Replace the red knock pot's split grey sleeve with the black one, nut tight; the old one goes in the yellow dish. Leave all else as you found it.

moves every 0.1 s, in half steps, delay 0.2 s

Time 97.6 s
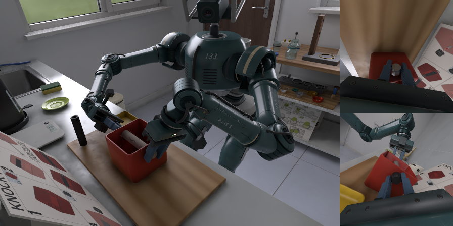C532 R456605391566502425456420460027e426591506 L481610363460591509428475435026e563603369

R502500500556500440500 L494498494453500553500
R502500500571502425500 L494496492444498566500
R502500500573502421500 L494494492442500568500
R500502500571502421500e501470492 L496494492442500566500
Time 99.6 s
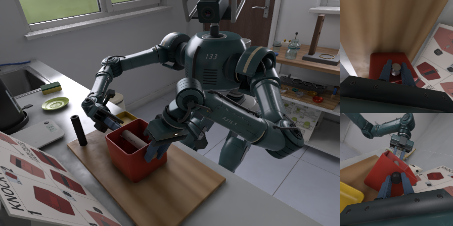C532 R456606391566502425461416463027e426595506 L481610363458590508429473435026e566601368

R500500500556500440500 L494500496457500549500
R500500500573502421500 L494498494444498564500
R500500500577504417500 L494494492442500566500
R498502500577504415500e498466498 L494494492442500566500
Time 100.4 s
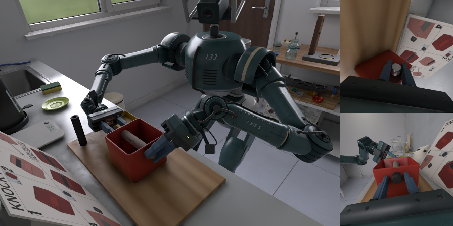C532 R456605392567502426426499433042e426590505 L479608361416546469464413467026e594612372

R502500500528502470500 L502496500479500523500
R502500498494500506500 L500500500504500496500
R502500500461498545500 L498506498530500468500e482448465
R502498500436498568500 L500508500547500449500
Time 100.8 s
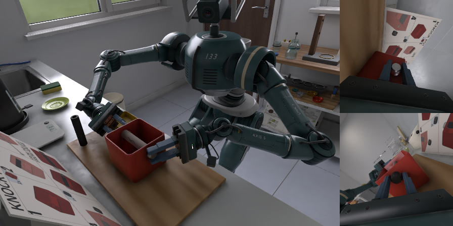C532 R456606392567503426435550443035e426585504 L479607362408509462493400494026e602623380

R502498500425496581500e500532504 L502510504556500438500
R502500500421496587493 L504510506558500436500e412454466
R502500500421496589500 L504508508560500436500
R500500502419496589504e502532502 L504506508562500434500
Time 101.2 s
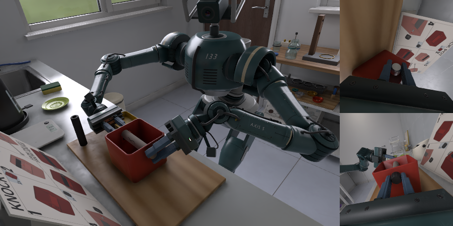C532 R456606391566502425425505434027e426590506 L479608361415541468468410471026e594610372

R500500500419496589500 L504504508560500436500
R500500500427496581500 L505502510554500440500
R500500500457496549500e506528500 L503500508532500466500
R502500500493498510515 L498498504506500496500
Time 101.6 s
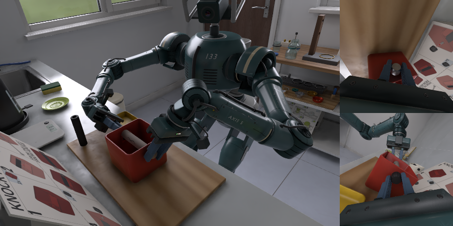C532 R456606391566502425457419460027e426598507 L481609362451587502431462438026e571601368

R504498500536500464500 L496500498474500530500
R500498500566502430500 L494498494451498553500
R498500500579504415500e494462500 L494496494444498564500
R498502500583504411500 L494496492442500566500
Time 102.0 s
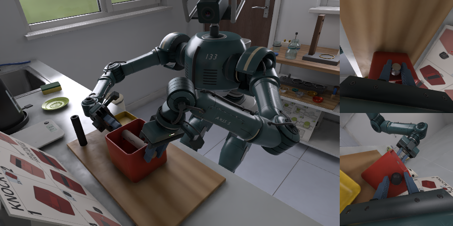C532 R456606391567502426465413466042e427600506 L481609363457590506429471436026e568599368

R500500500581502413500 L494494492442500566500
R500500500579502413500 L496494492442498564500
R500500500573502419500e500468498 L498492494448500557500
R498502502567502426479 L498492496451500553500
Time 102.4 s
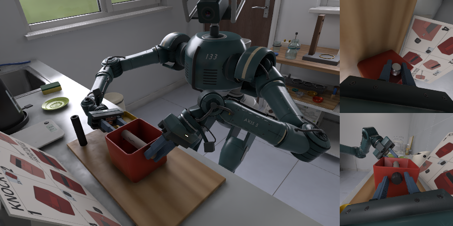C532 R456605392567503426428481434042e426593506 L480608362421555473457419460026e591609371

R500500500549502449500 L500494500464500538500
R500502500523502477500 L500498500483500519500
R502500500487500513500 L498502500509500489500
R502500498457498547500e500514504 L498506500534500464500
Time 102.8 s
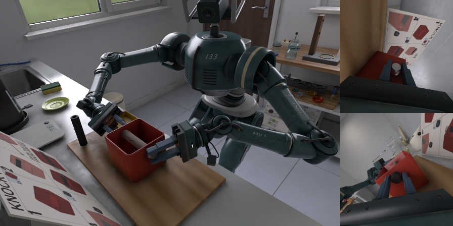C532 R456605392567502426433545441032e426588505 L479607362408513463489401490026e602621379

R502498498436498570493 L500508500547500449500
R504498500425496583504 L502510504554500440500
R502498500421496587500e502532502 L502510506558500436500
R502500500419496587500 L504508508560500434500
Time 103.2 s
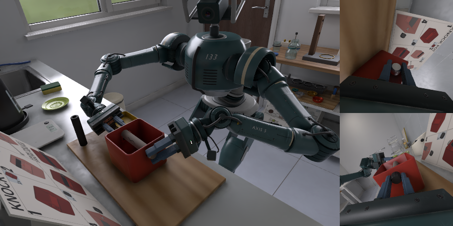C532 R456606391566503425426514434027e426591506 L479607361413536467472407475026e598611373

R502500500419496589500e504528502 L505506510560500434500
R500500500421496589500 L505506510560500436500
R502498500431496579510 L503502510553500445510
R502500500459496545507 L501500508530500466508
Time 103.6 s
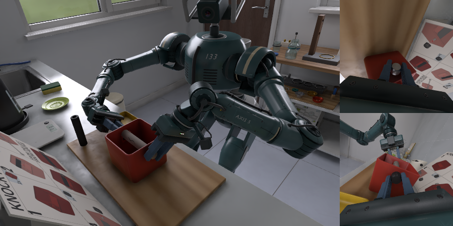C532 R456606392566502425440441445027e426598507 L481609362437577488439442446026e578601367

R500500502487498515500 L500500502509498489500
R500500500
hold
hold
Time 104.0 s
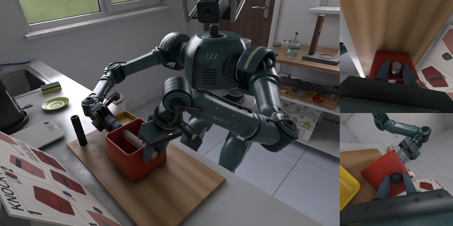C532 R456605392567502426477406476034e427602507 L481609364465593514427483434034e564595368

hold
L502502496500498500500
R498500500506498494508 L502502494496496504480
R498500500534498464500 L497502492476496528500
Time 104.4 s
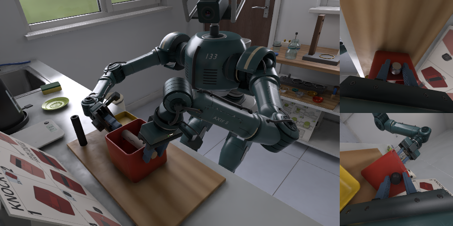C532 R456605392567503426477406476034e427602507 L481609363465593514427483434034e564596368

R500500500564500432500 L496500492453498551500
R502500500579502415500 L496498492442498562500
R500502500583502413500e496468498 L496496492440500564500
R500500500583502413500 L496496492440500562500
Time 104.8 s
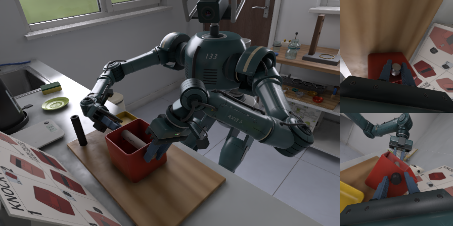C532 R456605392568503427449430450042e427600506 L481609362443582493437450440026e574600367

R500500500581504415500 L496494492440498562500
R500502500575504421500e498468498 L498494494446498558500
R498500500568502428500 L500492496449500551500
R498500500553500445479 L502494498460500539500
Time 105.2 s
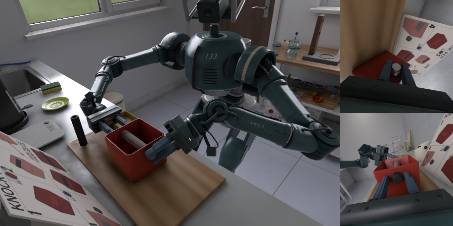C532 R456606392568502427427510433042e426593505 L479608361414537465471408472026e596609372

R500500500526500472500 L502498500479500519500
R502500500496500506500 L500502500502500496500
R502498500464500538500e500508502 L500506500526500472500e484454471
R502498500444498560500 L500508500541500455500
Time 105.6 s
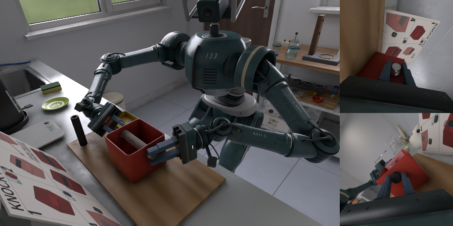C532 R455606392568502427436551442028e426589505 L479607361408509461493400493026e603619378

R502500500432496572493 L502510502551500447500
R502500500425496579500 L502510504556500442500
R502500500421496583504e502528502 L502510506558500438500
R502500502419496587500 L504510508560500438500
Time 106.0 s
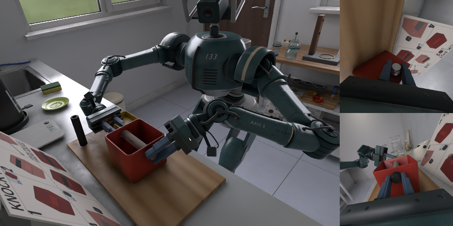C532 R455605392567503426427492433027e426593506 L480608361418549470462415465026e597608371

R502500502419494587500 L505508510562500438500
R502500500419494587500 L505506510562500436500
R500502500442496562500 L503502508543500453500
R500502500476498526515 L500500506517498483500
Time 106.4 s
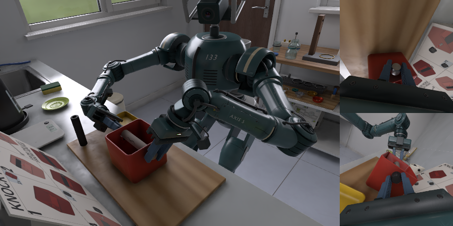C532 R456605392568503427459419459027e427599506 L481609362452588502432464437026e576599367

R502500498519500481500e498482496 L496502500485498517500
R502498498556502440500 L494500494459498547500
R500500500577502419500 L494500492446498562500
R500502500583502413500 L494498492442498564500
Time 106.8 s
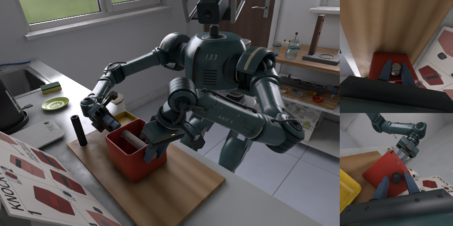C532 R456606392568502427470410469042e427602506 L481610362461591509429476434026e567596367

R498500500581502415500e496462498 L496496492442498562500
R500500500579502417500 L496496492442498562500
R500500500573502423500 L498494494446500558500
R500502500568502430500 L498494496451500551500
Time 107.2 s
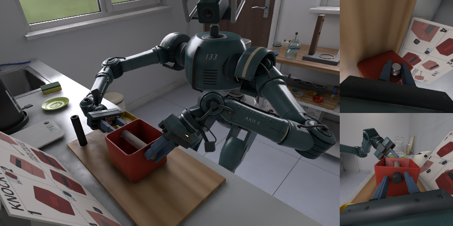C532 R456605392568502427428482432042e426595506 L480608361421555472458419460026e590605369

R498502500560502438479 L498494498457500545500
R500500500540502459500e500478498 L500496500472500530500
R502500500511502487500 L500500500491500511500
R502500500479500521500 L498504500515500485500
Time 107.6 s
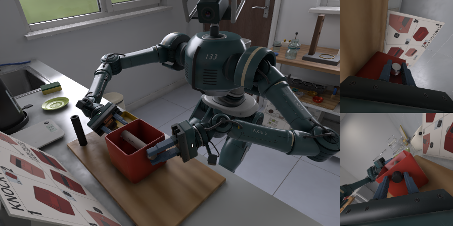C532 R455606392568503427435548441036e426590505 L480607361409511461492401492026e602615376

R500500500453498549500 L500506500534500464500
R500500500440496566500 L500508502545500453500
R502500500431496575493e502526500 L502510504553500447500
R502500502425496579504 L502510506558500442500
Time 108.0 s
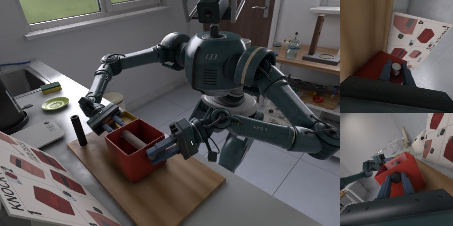C532 R456605392568502426429530436027e426590505 L480607361411525463480403483026e601611374

R500500502421496583500 L503510508560500440500
R500500500419496585500e504530500 L503508508560500438500
R500500500419496587500 L504508508562498436500
R500500500427496579500 L505506510556498442500
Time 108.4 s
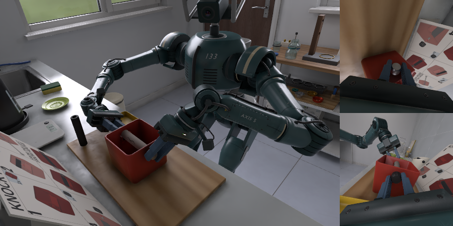C532 R456605392568502426440443443027e426597506 L481609361436576486441440446026e586600368

R500500500455496549500 L501502508534498466500
R502500500493498508515 L498502504506498496500
R504500500536500464500e496478498 L496502498476500530500
R504498500568502430500 L494500492453498553500
